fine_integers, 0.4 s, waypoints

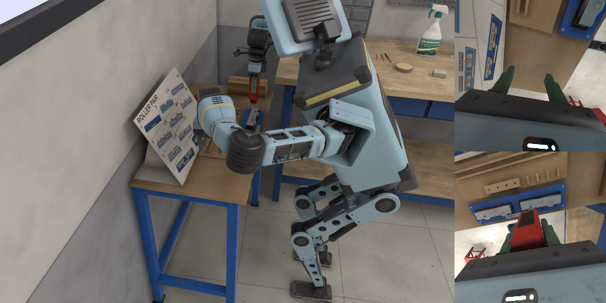R 386 -134 198, 1 1 -100, 1 -100 -1, 43. L 491 203 112, 0 0 -100, -100 1 0, 62. Base. Camera 210 1278 951, 16 -78 -61, -98 -21 1
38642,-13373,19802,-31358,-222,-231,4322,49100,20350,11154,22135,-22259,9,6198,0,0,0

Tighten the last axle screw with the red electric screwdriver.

38728,-13403,19802,-31185,-2998,-147,3173,49146,20340,11131,22132,-22257,3,6198,-14,15,0
